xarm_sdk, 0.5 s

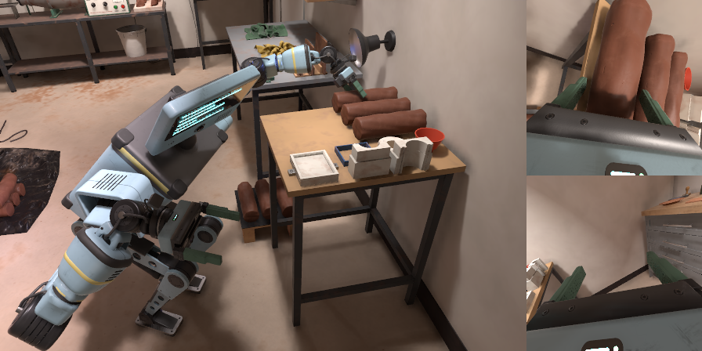R 532 -383 948, 99 8 -8, 8 -100 -4, 110. L 673 638 817, 67 -12 -73, 41 -76 50, 94. Base. Camera 807 -878 1507, -28 75 -59, 94 32 -4
right.set_servo_cartesian([532.1, -383.4, 948.5, -153.8, -84.8, -21.5])
right.set_gripper_position(850)
left.set_servo_cartesian([672.8, 637.8, 816.9, 145.5, -27.6, 46.2])
left.set_gripper_position(725)
base.move(0.0, 0.0, 0.0)

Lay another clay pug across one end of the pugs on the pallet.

right.set_servo_cartesian([531.9, -383.5, 948.4, -153.5, -84.8, -21.7])
left.set_servo_cartesian([697.6, 643.0, 804.4, 145.3, -27.9, 46.4])
base.move(0.0, -0.1, 0.0)
